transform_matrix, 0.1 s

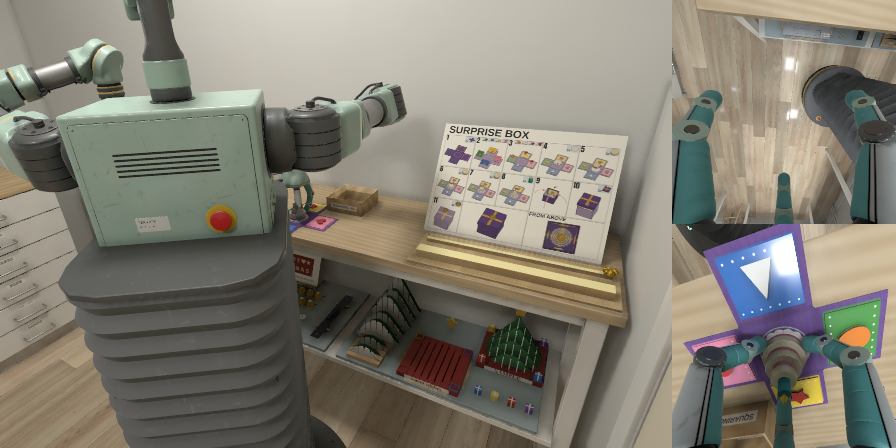R 463 -163 842, 0 0 -100, 99 16 0, 48, tips 0 -31 147, 28 16 147, -29 17 146. L 439 266 1056, 0 0 -100, 0 -100 0, 142, tips 0 82 147, 71 -41 147, -71 -41 147. Base. Camera -653 -199 1342, 89 -6 -44, -9 -99 -4
right matrix: -0.159 0.987 -0.004 0.463 0.987 0.159 0.000 -0.163 0.001 -0.004 -1.000 0.842; gripper: 0.048; thumb: 0.000 -0.031 0.147; index: 0.028 0.016 0.147; middle: -0.029 0.017 0.146
left matrix: 1.000 0.000 -0.002 0.439 0.000 -1.000 -0.001 0.266 -0.002 0.001 -1.000 1.056; gripper: 0.142; thumb: 0.000 0.082 0.147; index: 0.071 -0.041 0.147; middle: -0.071 -0.041 0.147
base: 0.000 0.000 0.000

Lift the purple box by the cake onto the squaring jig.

right matrix: -0.159 0.987 -0.004 0.463 0.987 0.159 0.000 -0.164 0.001 -0.004 -1.000 0.845; gripper: 0.032; thumb: 0.000 -0.028 0.146; index: 0.025 0.014 0.147; middle: -0.027 0.015 0.146
left matrix: 1.000 0.000 -0.002 0.439 0.000 -1.000 0.000 0.266 -0.002 0.000 -1.000 1.056
